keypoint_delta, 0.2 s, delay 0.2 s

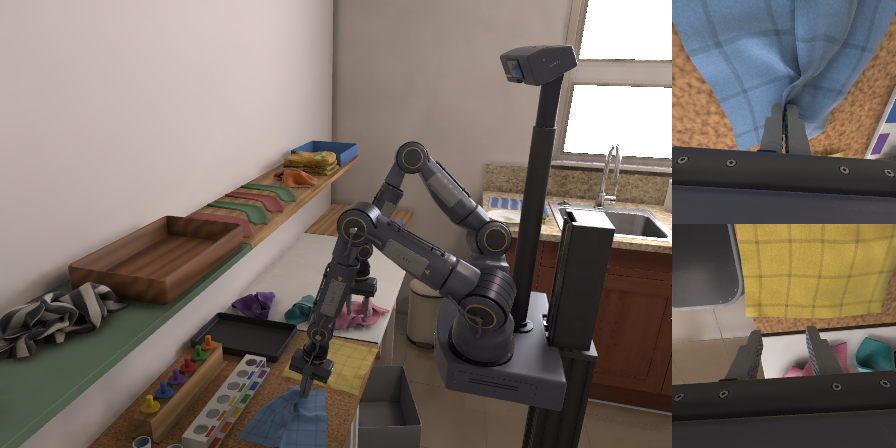R 81 788 1400, 0 100 0, -96 0 28, 45. L -75 902 1149, -21 98 6, -94 -22 27, 3. Base. Camera 1670, 0 33 94, 100 -1 0

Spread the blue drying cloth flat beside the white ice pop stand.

R500500500 L493501503538510487548502485 B500500500
